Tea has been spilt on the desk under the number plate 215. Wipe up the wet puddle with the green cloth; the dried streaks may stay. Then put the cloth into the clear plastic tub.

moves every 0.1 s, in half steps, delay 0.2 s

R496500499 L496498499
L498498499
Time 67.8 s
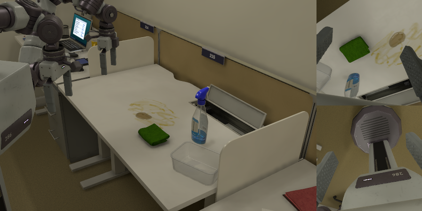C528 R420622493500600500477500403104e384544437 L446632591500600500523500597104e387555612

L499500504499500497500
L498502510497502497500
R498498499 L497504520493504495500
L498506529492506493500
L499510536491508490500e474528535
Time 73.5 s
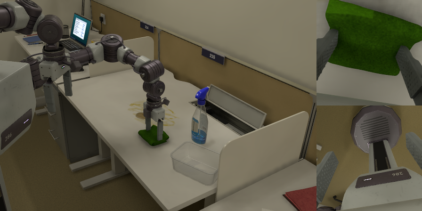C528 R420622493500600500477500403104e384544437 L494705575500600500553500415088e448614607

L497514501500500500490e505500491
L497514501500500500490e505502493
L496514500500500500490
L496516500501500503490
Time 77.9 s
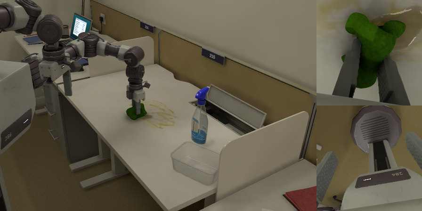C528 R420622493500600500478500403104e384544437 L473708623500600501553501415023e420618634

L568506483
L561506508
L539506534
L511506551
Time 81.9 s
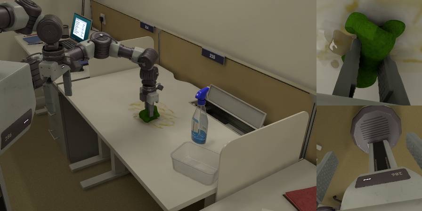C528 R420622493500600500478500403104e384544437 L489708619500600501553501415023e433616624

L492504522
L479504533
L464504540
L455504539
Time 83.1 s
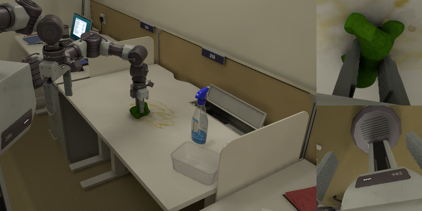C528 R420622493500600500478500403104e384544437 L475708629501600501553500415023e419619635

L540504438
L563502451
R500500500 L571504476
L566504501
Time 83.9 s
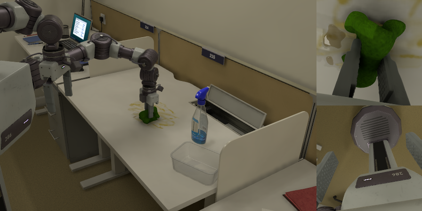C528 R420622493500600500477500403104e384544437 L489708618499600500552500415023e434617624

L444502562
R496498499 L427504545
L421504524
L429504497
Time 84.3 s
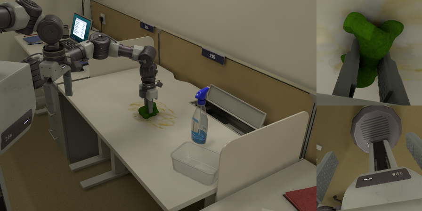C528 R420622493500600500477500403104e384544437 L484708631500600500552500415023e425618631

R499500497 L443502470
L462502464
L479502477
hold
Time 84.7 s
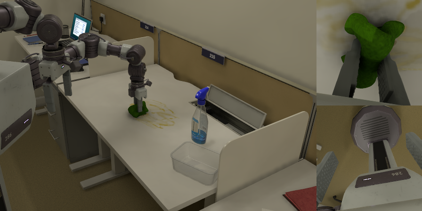C528 R420622493500600500478500403104e384544437 L473708631501600501553500415023e416620636

hold
hold
L534502489
L568502483
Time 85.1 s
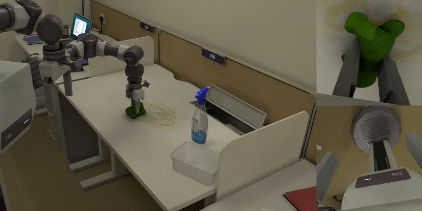C528 R420622493500600500477500403104e384544437 L471708628500600501553501415023e415621637

L577502478
L555504484
L537502497
L531504509
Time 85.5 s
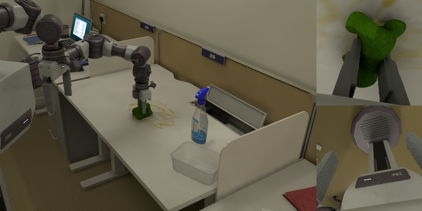C528 R420622493500600500477500403104e384544437 L481708626499600501552501415023e425619631

L523504519
L514504526
L501504530
L489504530
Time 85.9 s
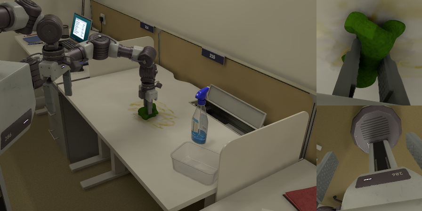C528 R420622493500600500477500403104e384544437 L487708627499600500552500415023e431618626

L476504525
L468504518
L464502504
L465502491
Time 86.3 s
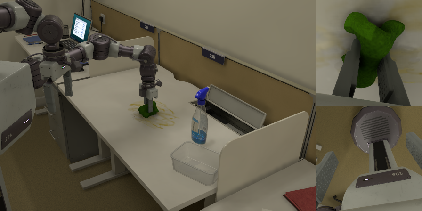C528 R420622493500600500477500403104e384544437 L487708632500600500552500415023e430619628

L472502479
L481502471
L495502468
L506500466e518494487
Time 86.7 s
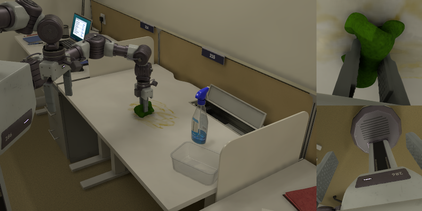C528 R420622493500600500478500403104e384544437 L481708631501600501553500415023e424619632

L515488461e521484484
L519472456
L527450440499500497500e529468475
L535432425498500495500e534454468
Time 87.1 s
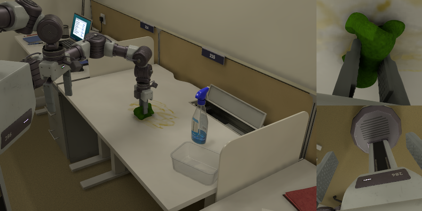C528 R420622493500600500477500403104e384544437 L482707625500600501553501415023e426618630

L540422417498500493500e530448466
L541422415496498492500e531452463
L540426410496498492500e527450461
L536434409496498492500e529454457
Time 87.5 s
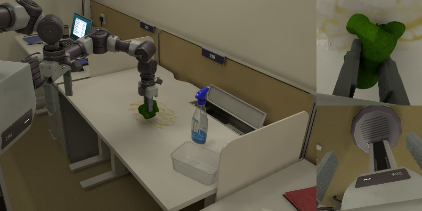C528 R420622493500600500477500403104e383544437 L489695612502600500553499415023e431610625

L534442399495500490500e532460454
L528454393495500490500e528462455
L521468386495498490500e528468453
L517480382497498490500e532478450
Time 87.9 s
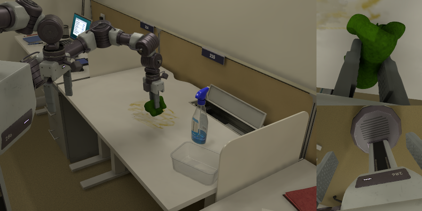C528 R420622493500600500478500403104e384544437 L497682593508600498554494416023e437600617

L512490383497498490500e534490451
L512494383495500490500e535494447
L517496382495500490500e538496439
L526496386495498490500e539496429
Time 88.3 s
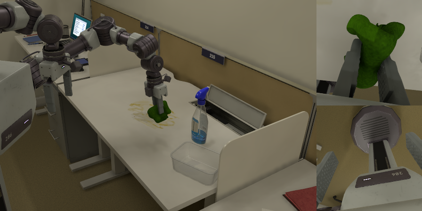C528 R420622493500600500477500403104e383544437 L501678570515599497554489417023e443595607

L540496389495498490500e542498417
L555498394495500490500
L570496405495500490500
L582496413495498490500
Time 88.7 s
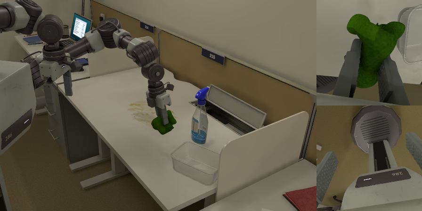C528 R420622493500600500477500403104e384544437 L506677547521598495554484418023e450594593

L589496418495498490500
L589496422496498488500
L583494433496498488500
L570494445498498489500
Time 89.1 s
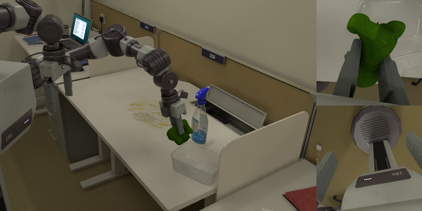C528 R420622493500600500477500403104e384544437 L522677529526596492554479418023e458596572

L551496461498500489500
L536496473497500490500
L517496489
hold
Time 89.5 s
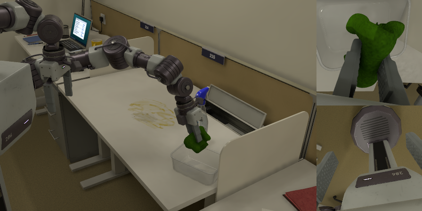C528 R420622492500600500477500403104e383544437 L537677516532594491553474419023e460601553

hold
hold
hold
hold
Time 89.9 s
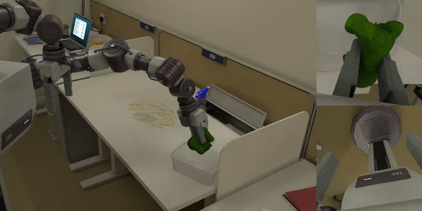C528 R420622493500600500477500403104e383544437 L539677515534594491553473420023e460602550

L496496500
hold
hold
hold
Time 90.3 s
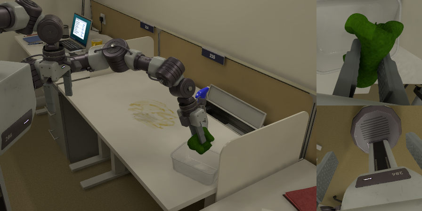C528 R420622493500600500477500403104e383544437 L539677515534594491553473420023e460602551

L497520501
L497546503
L497574507
L496584509
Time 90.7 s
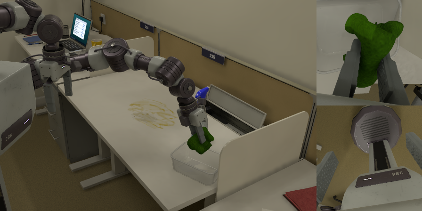C528 R420622493500600500477500403104e383544437 L539678515534594491553473420023e460602551

L496588509
L497580507
L498558506
L497538503499500497535
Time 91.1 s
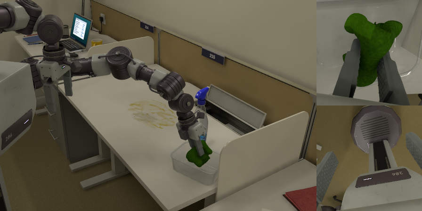C528 R420622493500600500477500403104e383544437 L539695517534594491553473420023e462612554

hold
L496502500500500500500
L497490501
L498488499
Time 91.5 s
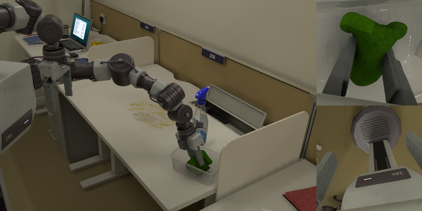C528 R420622493500600500477500403104e383544437 L539704518534593490553472420038e463618555

L498478499
L496466500
L496448500
L496434500500500500540
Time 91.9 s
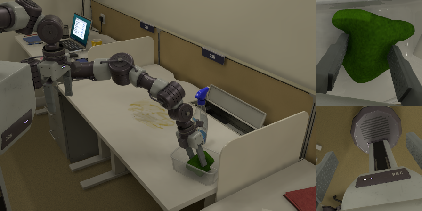C528 R420622493500600500477500403104e383544437 L539702518534594491553473420058e463617555

L496416499500500500540
L496406499500500500540
L496400499500500500540
L496406500
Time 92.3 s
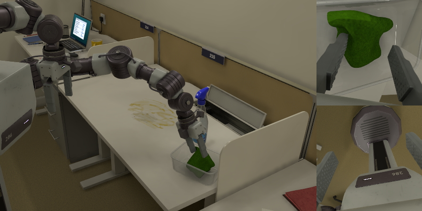C528 R420622493500600500477500403104e383544437 L539689518534593490553473420064e462609555

L497418501
L496432500
L496450500
L496464499
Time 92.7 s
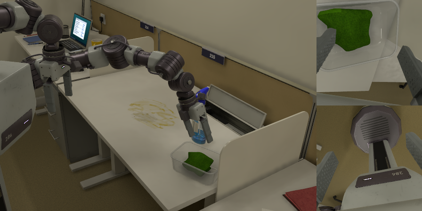C528 R420622493500600500477500403104e383544437 L539669518534593490553472420103e459597552

L496482499
hold
hold
hold
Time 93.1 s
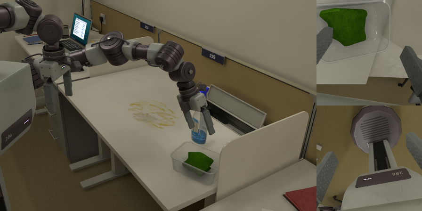C528 R420622493500600500477500403104e384544437 L539663518534594490553472420104e458595550

hold
hold
L495500502
hold
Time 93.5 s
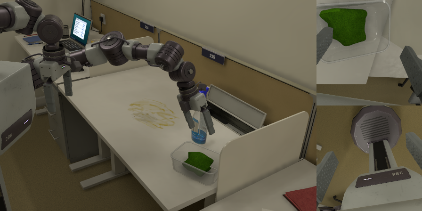C528 R420622493500600500477500403104e383544437 L539663518534594490553473420104e458595550

hold
L496498499
hold
hold
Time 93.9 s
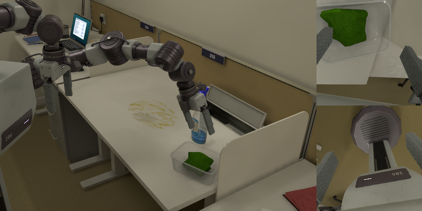C528 R420622493500600500477500403104e383544437 L539663518534594490553473420104e458595551

hold
hold
hold
hold
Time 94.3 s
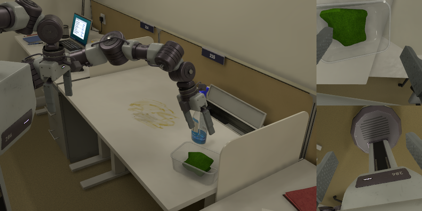C528 R420622493500600500477500403104e383544437 L539663518534594490553473420104e458595551

hold
hold
hold
hold
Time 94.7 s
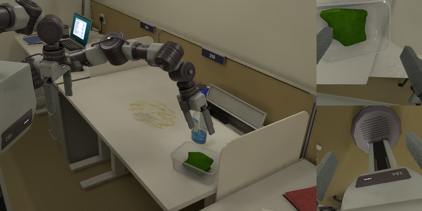C528 R420622493500600500477500403104e383544437 L539663518534594490553473420104e458595551

hold
hold
hold
hold
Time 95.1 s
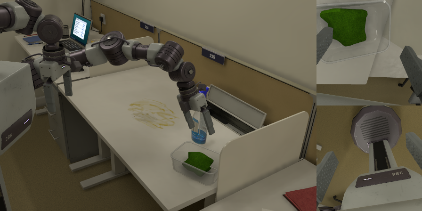C528 R420622493500600500477500403104e383544437 L539663518534594490553473420104e458595551

hold
hold
hold
hold
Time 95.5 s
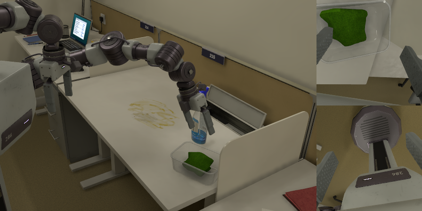C528 R420622493500600500477500403104e383544437 L539663518534594490553473420104e458595551

done
